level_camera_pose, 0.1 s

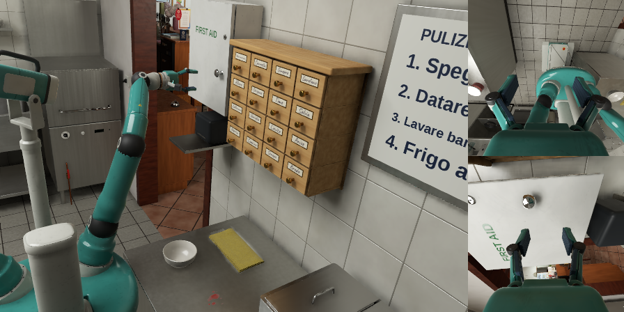R -142 373 1557, 82 5 57, -6 100 -2, 60. L -950 620 1255, 0 100 0, 84 0 54, 96. Camera 1943, 3 41 91, 100 -8 0
R464593639582505557494600498060 L262655564500600500584500554096

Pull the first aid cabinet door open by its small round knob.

R471586636583496555503600502060
